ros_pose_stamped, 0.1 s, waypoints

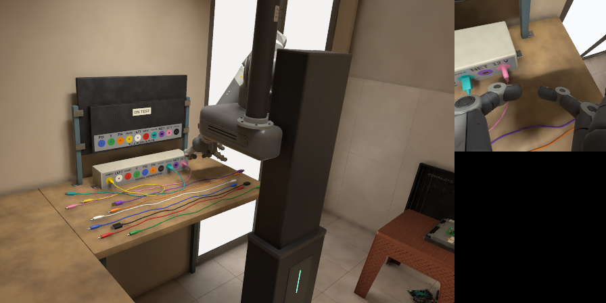R 606 -206 88, 60 -26 -75, -35 -94 4, 24, tips 0 -25 158, 30 124 157, 0 22 160, -30 122 159. Base. Camera -623 775 675, 69 -65 -33, -66 -74 8
pose: {position: {x: 0.6064, y: -0.2064, z: 0.0877}, orientation: {x: 0.923, y: -0.158, z: 0.341, w: 0.081}}
gripper: {position: 0.0242}
thumb: {thumb_x: 0.0000, thumb_y: -0.0251, thumb_z: 0.1577}
index: {index_x: 0.0303, index_y: 0.1245, index_z: 0.1569}
middle: {middle_x: 0.0000, middle_y: 0.0224, middle_z: 0.1599}
ring: {ring_x: -0.0303, ring_y: 0.1221, ring_z: 0.1594}
base: {forward: 0.0000, left: 0.0000, turn_left: 0.000}

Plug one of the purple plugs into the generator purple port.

pose: {position: {x: 0.6043, y: -0.2200, z: 0.0860}, orientation: {x: 0.924, y: -0.193, z: 0.318, w: 0.093}}
gripper: {position: 0.0241}
thumb: {thumb_x: 0.0000, thumb_y: -0.0255, thumb_z: 0.1578}
index: {index_x: 0.0303, index_y: 0.1247, index_z: 0.1567}
middle: {middle_x: 0.0000, middle_y: 0.0229, middle_z: 0.1599}
ring: {ring_x: -0.0303, ring_y: 0.1252, ring_z: 0.1562}
base: {forward: 0.0001, left: 0.0000, turn_left: 0.000}
